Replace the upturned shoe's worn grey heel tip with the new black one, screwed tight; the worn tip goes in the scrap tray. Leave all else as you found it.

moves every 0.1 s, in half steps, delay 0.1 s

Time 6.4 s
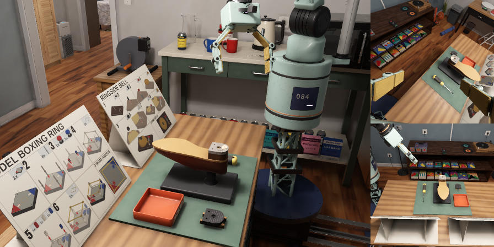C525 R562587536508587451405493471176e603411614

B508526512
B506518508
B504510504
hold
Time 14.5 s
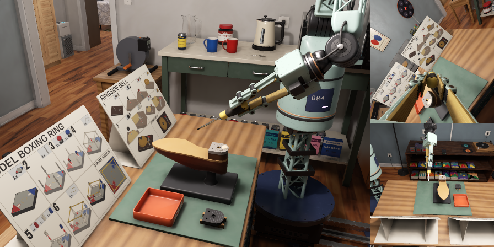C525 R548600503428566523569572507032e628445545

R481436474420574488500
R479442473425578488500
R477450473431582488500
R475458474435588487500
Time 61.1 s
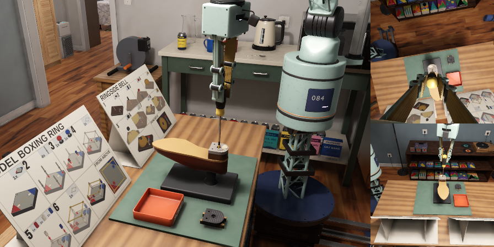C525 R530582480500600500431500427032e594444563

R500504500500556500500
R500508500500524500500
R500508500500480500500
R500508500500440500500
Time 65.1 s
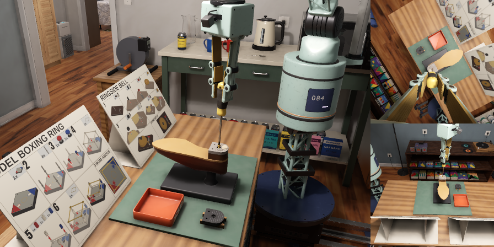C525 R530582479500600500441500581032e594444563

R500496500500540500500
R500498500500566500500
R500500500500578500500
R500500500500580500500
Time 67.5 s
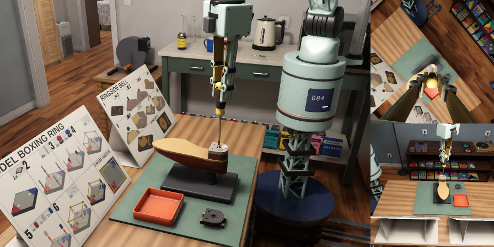C525 R530582479500600500527500404032e594444563

R501498501500580500500
R501500501500580500500
R500500500500580500500
R500500500500580500500
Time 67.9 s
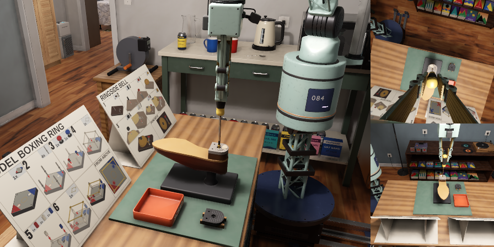C525 R530582480500600500465500406032e594444563

R500500500500580500500
R500500500500580500500
R500500500500572500500
R500506500500542500500
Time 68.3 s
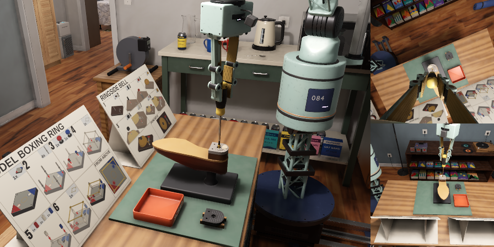C525 R530582480500600500418500443032e594444563

R500508500500506500500
R500508500500464500500
R500508500500432500500
R500508500500420500500
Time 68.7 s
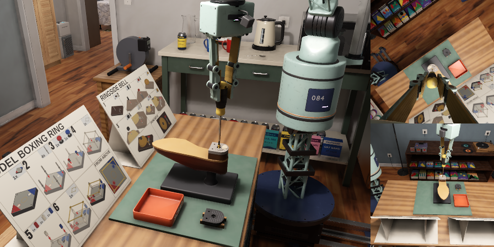C525 R530582480500600500422500438032e594444563

R500508500500418500500
R500508500500418500500
R500508500500418500500
R500508500500418500500
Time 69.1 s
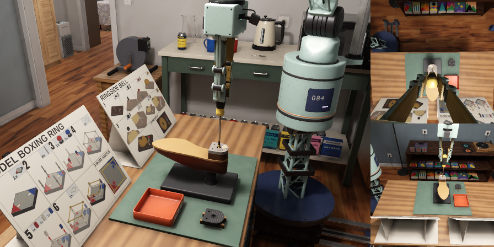C525 R530582480500600500472500404032e594444563

R500508500500418500500
R500508500500418500500
R500508500500418500500
R500506500500418500500
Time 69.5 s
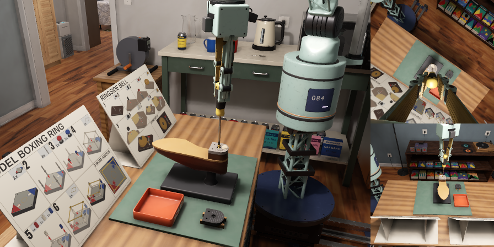C525 R530582480500600500533500406032e594444563

R500506500500418500500
R500506500500418500500
R500506500500418500500
R500506500500418500500
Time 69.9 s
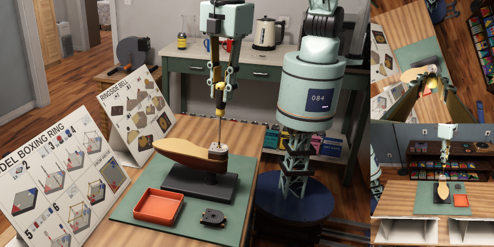C525 R530582480500600500582500443032e594444563

R500506500500420500500
R499506499500418500500
R500506500500418500500
R501506499500418500500
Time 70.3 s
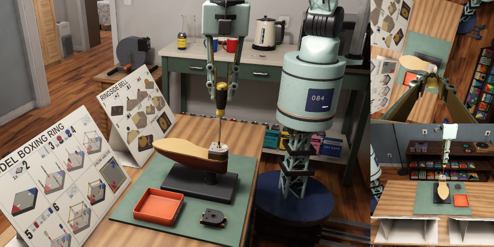C525 R530582479500600500600500501032e593444563

R501506499500418500500
R501504499500418500500
R500504500500418500500
R501504501500418500500
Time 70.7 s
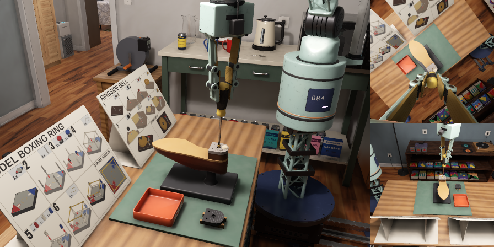C525 R530582479500600500581500558032e594444563

R500504500500420500500
R500504500500420500500
R500504500500418500500
R500504500500418500500
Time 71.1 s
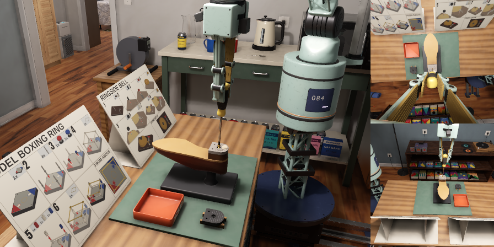C525 R530582479500600500533500594032e594444563

R501504501500418500500
R501504501500418500500
R501504501500418500500
R500504500500418500500
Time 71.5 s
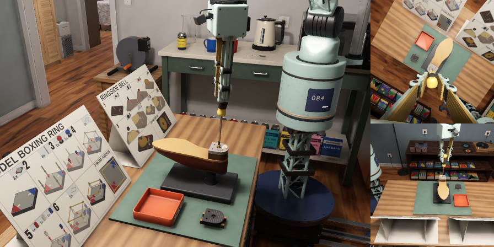C525 R530582479500600500472500596032e594444563

R500504500500440500500
R500504500500472500500
hold
hold
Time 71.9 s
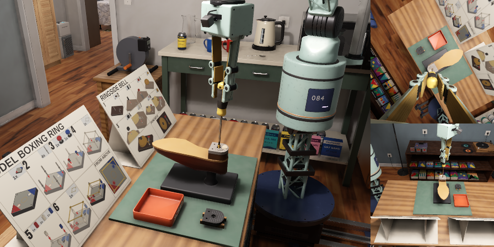C525 R530582479500600500441500581032e594444563

R500488503500504500500
R501472507500508503500
R507468516501518510500
R515478524504526518500
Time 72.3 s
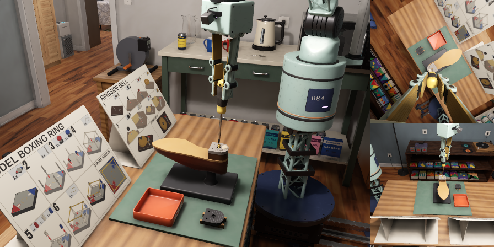C525 R530578481499600500445499584032e596441566

R526492528506530527500
R533502529508528534500
R536512529508526537500
R533518529508524537500
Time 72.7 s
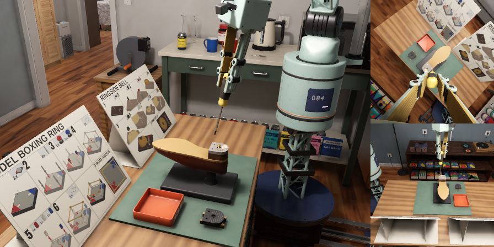C525 R536578487478597505466488593032e610433568

R530526526506522536500
R526532525505520534500
R525536526502520534500
R525540526502518534500
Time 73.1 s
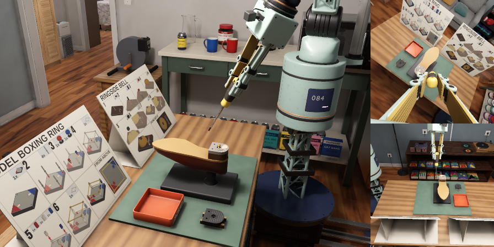C525 R542584493455588513487480597032e620433562

R523546527501516535500
R521552527501516535500
R518556527499514537500
R516562529499514537500
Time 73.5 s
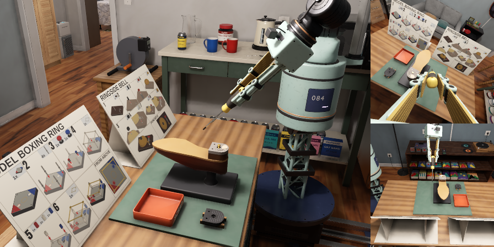C525 R547594499436574518505480598032e627440550

R513572529498514538500
R511578529496512540500
R506580527498510538500
R504578527498508535500
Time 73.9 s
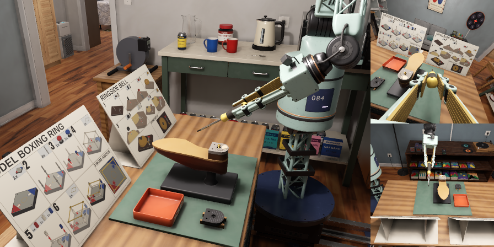C525 R549610505419554523519487597032e631460530

R501578524498506532500
R498576521498504530500
R497574520499504528500
R495574518499502525500
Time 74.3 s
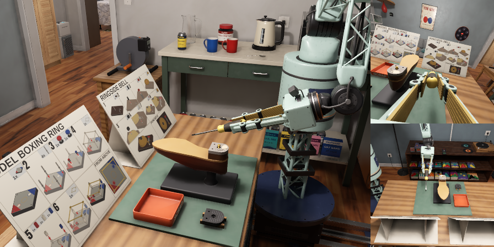C525 R549627511410534526526494596032e631487513

R494576517499502525500
R492580518499500523500
R490582515501498521500
R488576514502498517500
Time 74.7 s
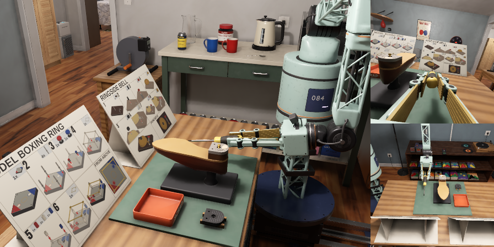C525 R548644514406517528528499596032e630516501

R490568510503498511500
R494556506501498507500
R497544503
R497530503500500500500
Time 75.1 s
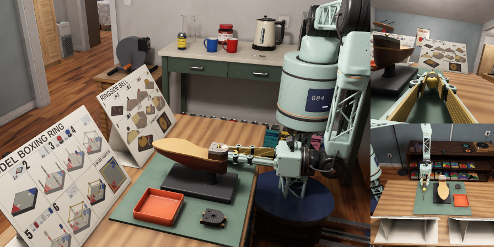C525 R546658516404507528528500596032e628535497

R499518501
R500510500
R501504501501500499520
hold
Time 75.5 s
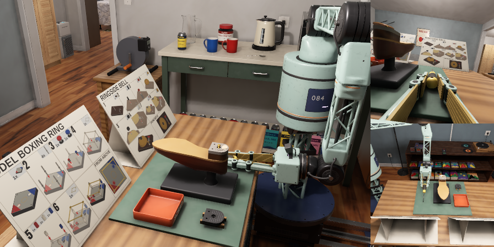C525 R546662516404507528528500596032e628538497

R500500500
hold
hold
hold
R501482499
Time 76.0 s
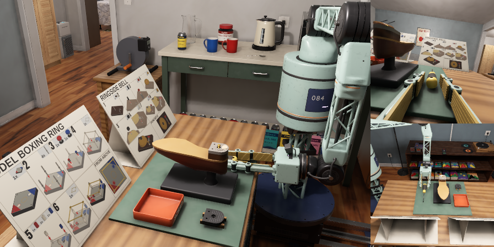C525 R546662516404508528528500596052e627538497

R503462497
R507442496497500497500
R510428490497500494500
R512414480496502490500
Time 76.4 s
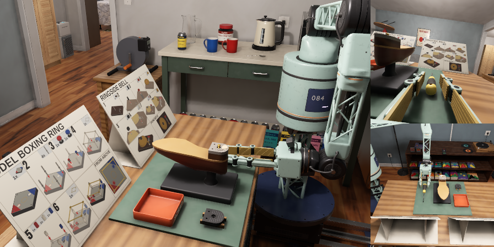C525 R547653516404509527527500596052e630524499

R513408471498502486472
R509412461496502482500
R507418452493502479500
R499422441492502474500
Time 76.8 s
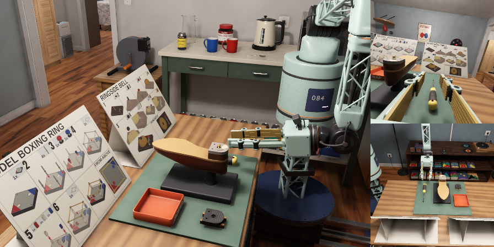C525 R549633508406522527527500596046e633495508

R492426430492502472500
R482440426491502470500
R474454426489500471500
R468468431491498476500
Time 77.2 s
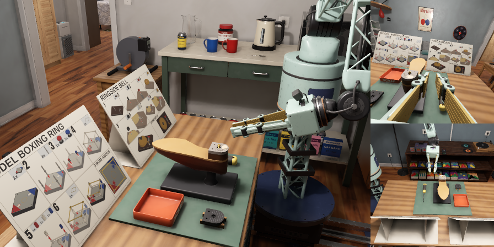C525 R547619493414543527529499596024e630474520

R465480437492498477500
R463492450493498484500
R464500462496496490500
R471508475496496496500
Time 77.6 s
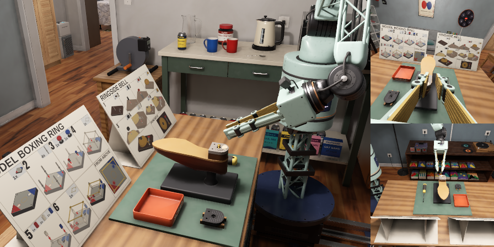C525 R539614481421556525530499595024e624470524

R479512487
R487510495
R494508500
R499504501500498500500
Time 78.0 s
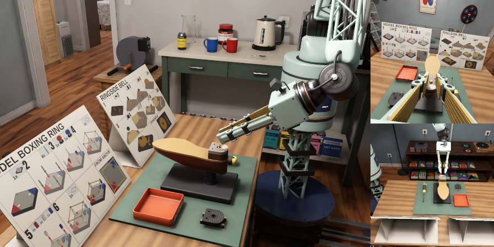C525 R535616478422557524529500596024e622472524

hold
hold
hold
R491510503
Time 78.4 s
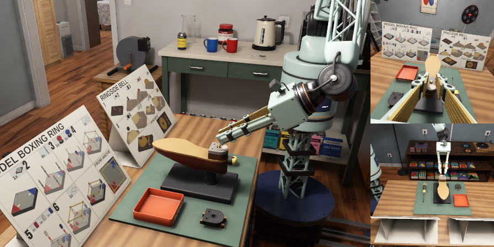C525 R535616478422557523528500596024e622472524

R483520505
R483524505
R489518503
R496508501
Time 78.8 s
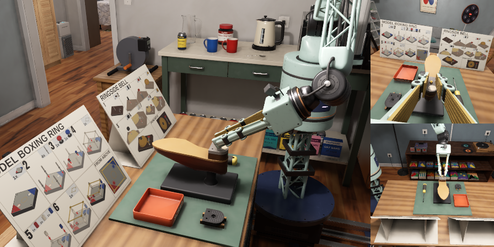C525 R532621479422557523529500596024e619475523

hold
hold
R500500500500500500476
hold
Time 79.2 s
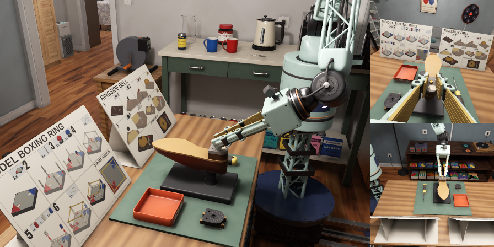C525 R532621479422557523528500596024e619475523

hold
hold
hold
hold
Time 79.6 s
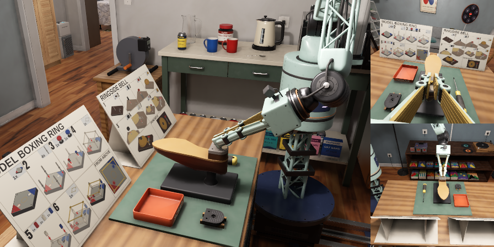C525 R532621479421557523528500596007e619475523

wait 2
R500488500
R500478497
R500466489
R496466473
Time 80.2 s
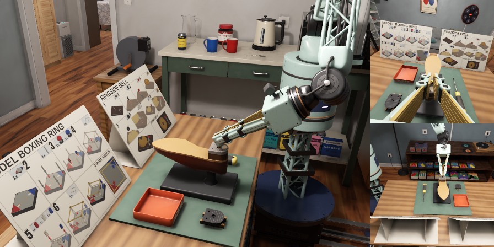C525 R532618479421557523528500596007e620472524

R494482448
R492508422
R492534411
R492548411
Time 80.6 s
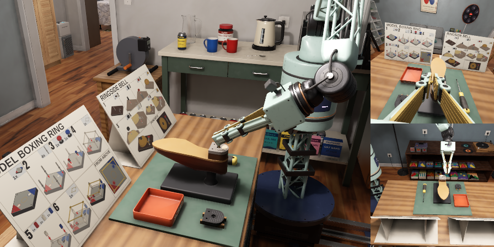C525 R530616466423558525530499595007e620482518

R492560414
R495570422
R493572435
R494572445
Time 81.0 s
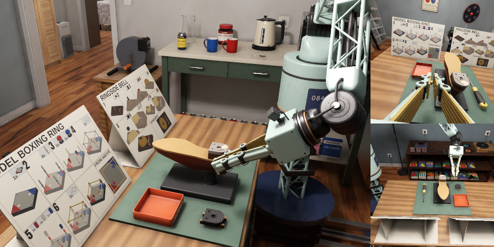C525 R529629448423558526531498595007e619503508

R494568459
R495564469
R493554481
R493546490
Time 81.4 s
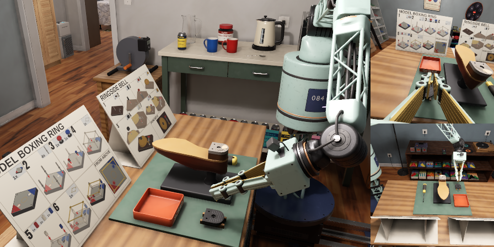C525 R528643439422557525530499595007e619518503

R493534496
R493522498
R497512500
R499506501
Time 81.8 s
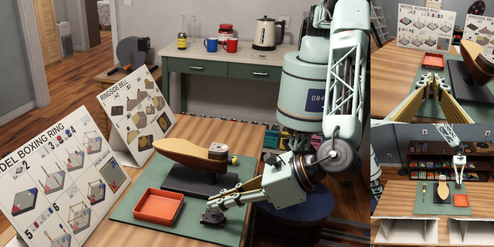C525 R526650438421557524529500596007e618522503

hold
R500502500
hold
hold
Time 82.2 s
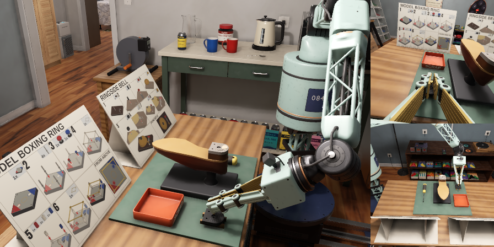C525 R526650438422557523529500596007e618523503

hold
hold
R500504500
R500510500
R500512500
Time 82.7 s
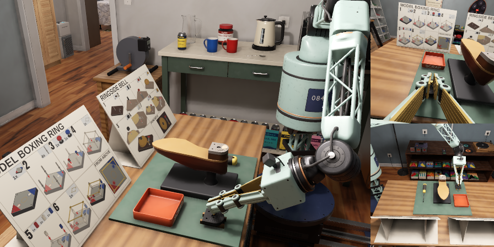C525 R526651438422557523529500596007e618523502

R500512500
R500510500
R499508499
R500506500
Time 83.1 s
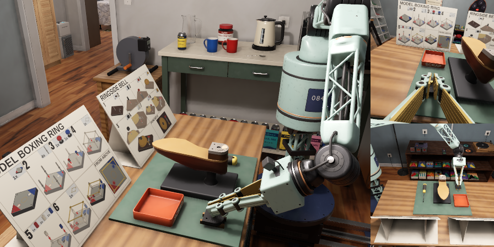C525 R526654439421557524529500596007e617526502

R500504500
R500502500
hold
hold
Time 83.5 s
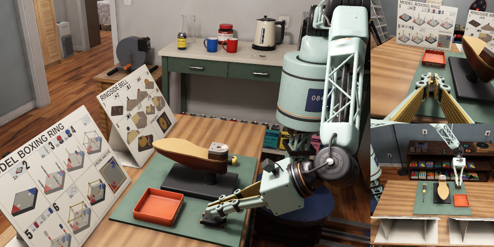C525 R526654438421557523529500596007e617526502

R500500500500500500514
hold
hold
hold
R500496500
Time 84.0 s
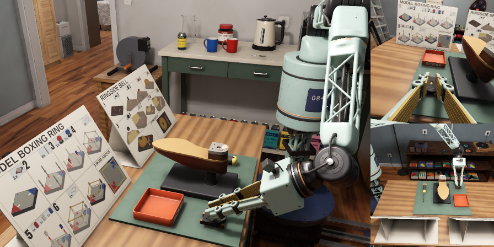C525 R526654438421557523529500596022e617526502

R500482500
R503464500500500500540
R508446503500500500540
R511434509499500499540
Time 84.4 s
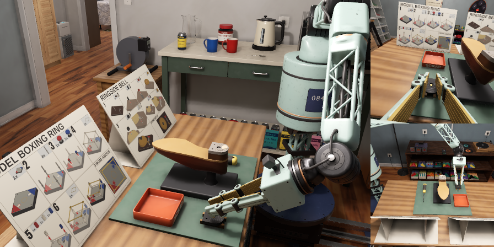C525 R527649438421557523528500596037e618519503

R517420517499502499532
R522414532501502499500
R526418544
R524424557
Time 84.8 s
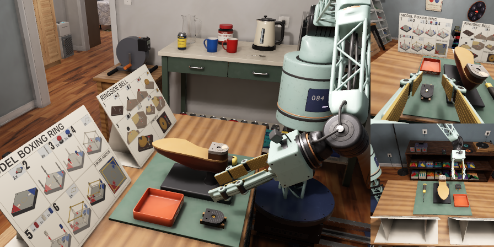C525 R531631444421558522527501596076e622499509

R521436568501504499500
R519446575502504496500
R514458578
R508470575
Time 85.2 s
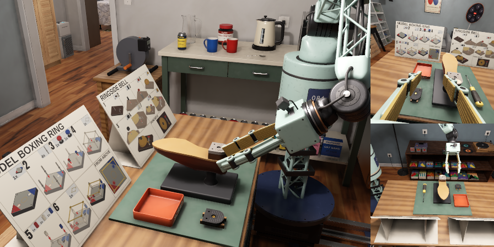C525 R536618459422559520526502596076e624479519

R504484568
R500492561
R495500549
R491506539
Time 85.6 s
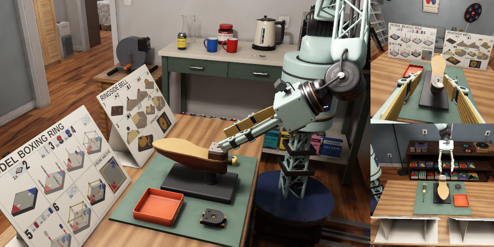C525 R537614473422559521527501596076e623471524

R491508528
R493508515
R494506506501502499500
hold
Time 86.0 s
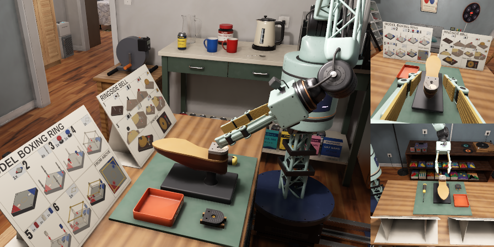C525 R535616478422559522528501596076e622470525

hold
hold
R491512503
R483522505
